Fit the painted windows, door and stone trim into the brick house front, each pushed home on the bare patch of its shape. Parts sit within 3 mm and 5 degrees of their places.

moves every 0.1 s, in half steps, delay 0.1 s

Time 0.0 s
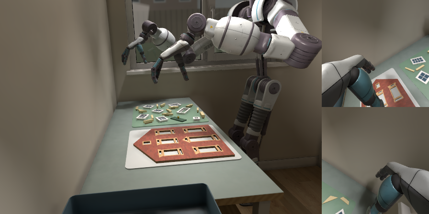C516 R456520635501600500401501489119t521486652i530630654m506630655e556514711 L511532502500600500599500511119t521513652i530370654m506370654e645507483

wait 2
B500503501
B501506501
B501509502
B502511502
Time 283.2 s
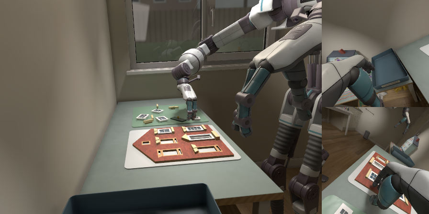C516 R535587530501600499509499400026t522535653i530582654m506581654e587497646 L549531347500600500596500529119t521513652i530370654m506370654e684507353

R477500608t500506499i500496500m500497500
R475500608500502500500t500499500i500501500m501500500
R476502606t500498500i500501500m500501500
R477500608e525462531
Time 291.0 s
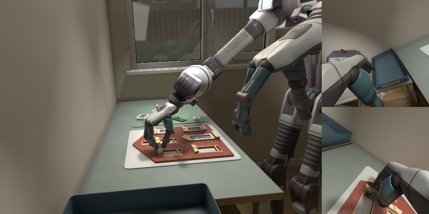C516 R495590449498600500401498487011t522541653i530572655m506571655e568532560 L549531347500600500596500529119t521513652i530370654m506370654e684507353

hold
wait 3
R500504500
hold
hold
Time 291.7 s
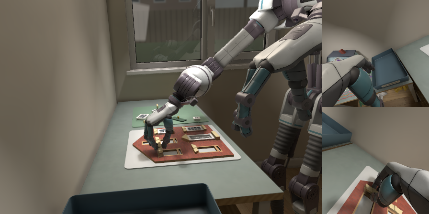C516 R495590449498600500401498487011t522541653i530572655m506571655e568532560 L549531347500600500596500529119t521513652i530370654m506370654e684507353

hold
R500500500
R500504502
R502508502500502502500
R500510502
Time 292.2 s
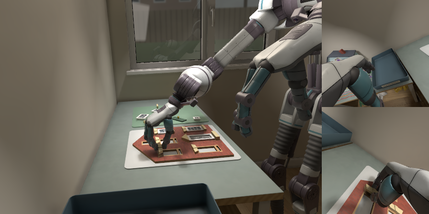C516 R495591449498600500401498488011t522541653i530572655m506571655e569532560 L549531347500600500596500529119t521513652i530370654m506370654e684507353

R498510500
R496508501
R496506501
R496506501
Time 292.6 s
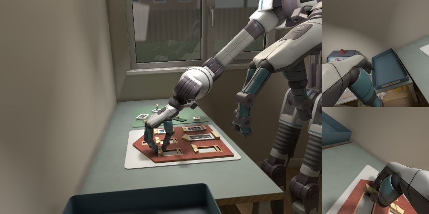C516 R494593449497600500401497488011t522541653i530572655m506571655e569533560 L549531347500600500596500529119t521513652i530370654m506370654e684507353

R496506501t503517495
R498506500
R500506500
R500506500
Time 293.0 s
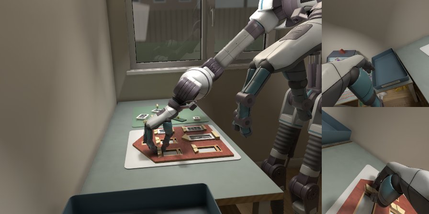C516 R494594449497600500401497488011t522541653i530572654m506571655e569533559 L549531347500600500596500529119t521513652i530370654m506370654e684507353

R500508500
hold
hold
Rt502513496i500492497m500496498
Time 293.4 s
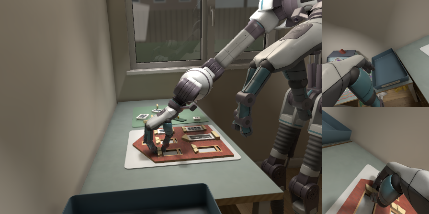C516 R494594449497600500401497488011t522541653i530572654m506571655e570533559 L549531347500600500596500529119t521513652i530370654m506370654e684507353

R500502500t501504499i500497499m500499499
Rt500499500i500501500m500501500
R500500500
Ri500501500m500501500
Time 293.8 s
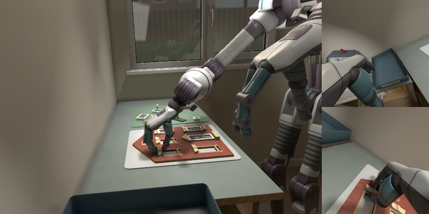C516 R494594449497600500401497488014t522538653i530572654m506572655e570533559 L549531347500600500596500529119t521513652i530370654m506370654e684507353

R500498500t500500499i500502500m500501500
R500494500t500498500i500504500m500503500
R498490500t500496500i500505500m500504500
R498480500
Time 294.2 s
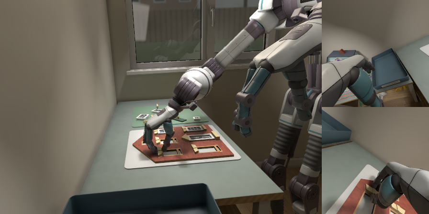C516 R494593449497600500401497488017t522537653i530575654m506574655e570533559 L549531347500600500596500529119t521513652i530370654m506370654e684507353

R500472500t500499500m500505500
R500478500t500501500i500501500m500503500e491490504
hold
R500500500
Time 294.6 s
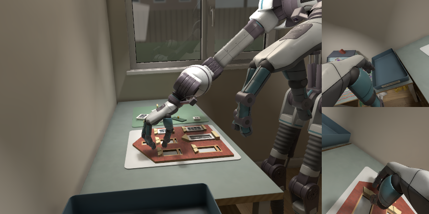C516 R494589450497600500401497488023t522536653i530579654m506579655e568532560 L549531347499600500596500529119t521513652i530370654m506370654e684507353

hold
hold
hold
R502494510
R501486522t500501500i500499500m500499500
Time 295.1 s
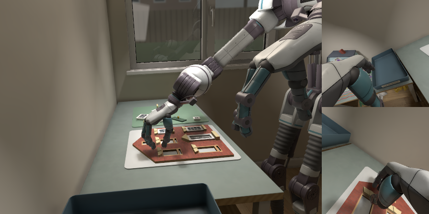C516 R494589450497600500401497488023t522536653i530579654m506579655e568531560 L549531347500600500596500529119t521513652i530370654m506370654e684507353

R499488549500502500500t500503500
R496496575t500507498i500496499m500497499
R497502597500502498500t499500500i499500500m500499500e507498589
R497500607t499499500i500501500e508492599
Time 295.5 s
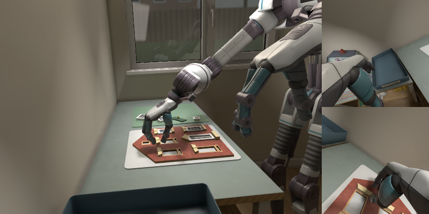C516 R494587458497600500401497489019t522539653i530577654m506578654e569532569 L549531346499600500596500529119t521513652i530370654m506370654e684507353

R496500612e512490602
R498502613e518490598
R498500611e520486598
R496498612500502498500e519480596
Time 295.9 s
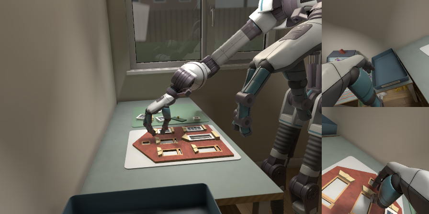C516 R493588481498600500401497489020t521538653i530578654m506577655e572530589 L549531347499600500596500529119t521513652i530370654m506370654e684507353

R496502613e523478593
R496502612e524476591
R496498612502502500500e526470589
R498502611e527468586
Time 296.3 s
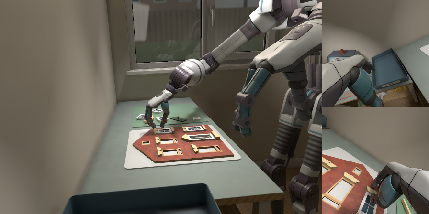C516 R493587503498600499401498490020t521538653i530578654m506578655e576526609 L549531347499600500596500529119t521513652i530370654m506370654e684507353

R496498612e531464585
R498500611e533462583
R498500611500502498500e534458580
R498502611e533456577
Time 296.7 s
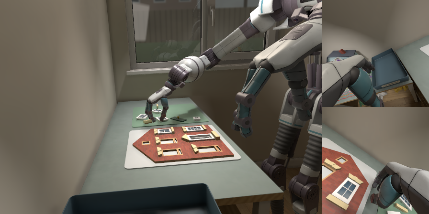C516 R492587526498600500400498491020t521538653i530578654m506578655e583519626 L549531347499600500596500529119t521513652i530370654m506370654e684507353

R496500612e533454573
R496500612e534452570
R498500611500502498500e535450566
R496498612e534446560
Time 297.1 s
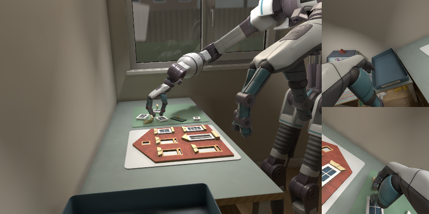C516 R492588549499600500400499492020t521538653i530578654m506578655e590510641 L549531347500600500596500529119t521513652i530370654m506370654e684507353

R496500613e533446556
R496500613500502500500e532446552
R498502611e531446548
R496498610
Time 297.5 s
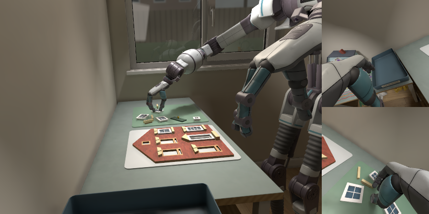C516 R492588572499600500400499493020t521538653i530578654m506578655e597499653 L549531347500600500596500529119t521513652i530370654m506370654e684507353

R496500612
R498502613500502498500
R498500611
R496498612
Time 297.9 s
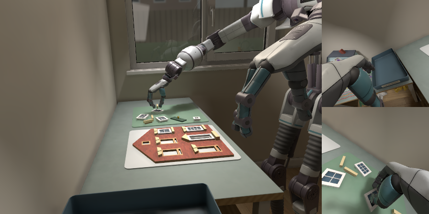C516 R491588595500600499400500494020t521538653i530578654m506578655e603488661 L549531347499600500596500529119t521513652i530370654m506370654e684507353

R496500612502502500500
R498500609
R499504597
R497506579500502500500
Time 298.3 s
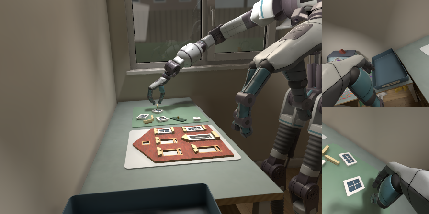C516 R491588617500600500400500495020t521538653i530578654m506578655e607479666 L549531347499600500596500529119t521513652i530370654m506370654e684507353

R497510550
R497512525
R500508508
hold
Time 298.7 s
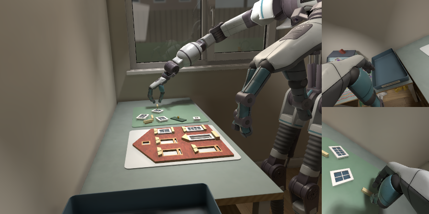C516 R490589629500600500400500496020t521538653i530578654m506578655e609476668 L549531347499600500596500529119t521513652i530370654m506370654e684507353

hold
R500500500
hold
hold
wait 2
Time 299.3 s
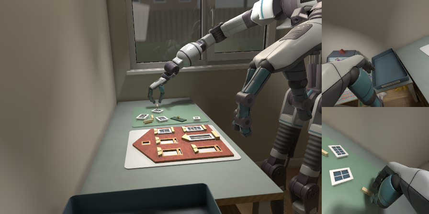C516 R490590629500600500400500496020t521538653i530578654m506578655e609477668 L549531347500600500596500529119t521513652i530370654m506370654e684507353

hold
R500498500
hold
R500498500
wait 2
R502508500
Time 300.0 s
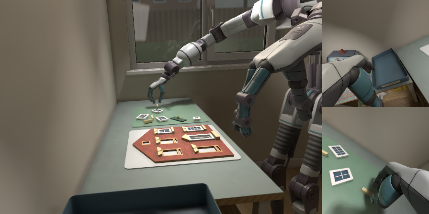C516 R490589629500600500400500496020t521538653i530578654m506578655e609476668 L549531347500600500596500529119t521513652i530370654m506370654e684507353

R502514500
R502522500
R500522500m500498500
R500520500t500503501i500496501m500495500
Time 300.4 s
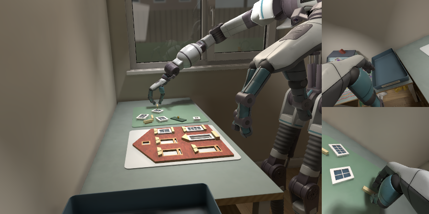C516 R491592629500600500400500496020t521538653i530578654m506577655e608478667 L549531347500600500596500529119t521513652i530370654m506370654e684507353

R500514500m500495500
R500508500t500504500i500495500m500495500
R500504500t500506500i500494500m500495500
R500502500t500506500i500493500m500495500
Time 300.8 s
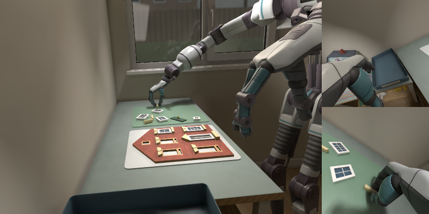C516 R491595629500600500400500496011t521541653i530574655m506572655e608480666 L549531347500600500596500529119t521513652i530370654m506370654e684507353

Rt500501500i500494500m500494500
Rt501506498i500495498m500498499
R500502500t501514495i499492496m500497497
Rt502521493i499490495m500496497
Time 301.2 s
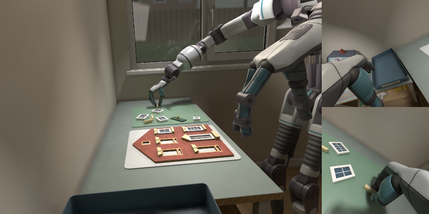C516 R491595629500600500400500496007t521542654i530570655m506569655e608480666 L549531347500600500596500529119t521513652i530370654m506370654e684507353

Rt502519493
Rt502518494i500488496m501493497
hold
R500498500
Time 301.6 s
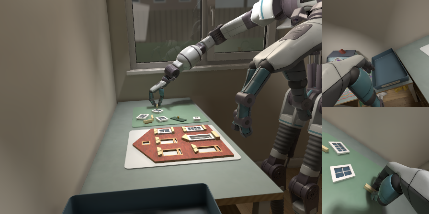C516 R491595629500600500400500496006t521544653i530571655m506570655e608480666 L549531347500600500596500529119t521513652i530370654m506370654e684507353

R500484500
R501466496
R503450479
R508450453
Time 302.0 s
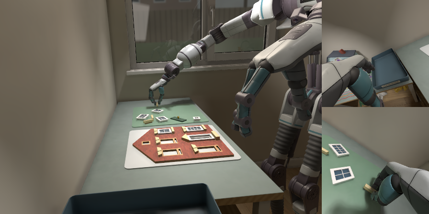C516 R491591629500600500400500496006t521544653i530570655m506570655e608478667 L549531347500600500596500529119t521513652i530370654m506370654e684507353

R513466421500498500500
R517484400e488510492
R517496390
R514498388500498500500
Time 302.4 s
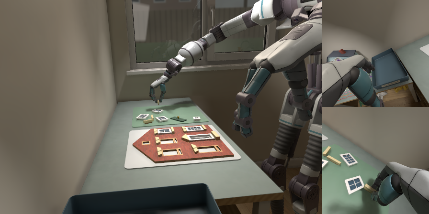C516 R493585612500600500400500495006t521544653i530570655m506570655e608477667 L549531347500600500596500529119t521513652i530370654m506370654e684507353

R518500387500496500500
R518500387498496500500
R518500389
R518502387500498500500
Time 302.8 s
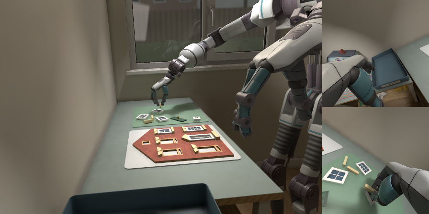C516 R496584589499600499400499493006t521544653i530570655m506570655e605485663 L549531347500600500596500529119t521513652i530370654m506370654e684507353

R516502388500496500500
R516500388e471552459
R517500390500498500500e470552456
R518500387e468556450
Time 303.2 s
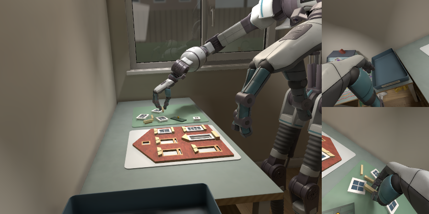C516 R500584567499600499400499491006t521544653i530570655m506570655e599496656 L549531347500600500596500529119t521513652i530370654m506370654e684507353

R520504387500498500500e469560445
R518502387500496500500e471558441
R516498388500496502500e470556437
R517498390e469554433
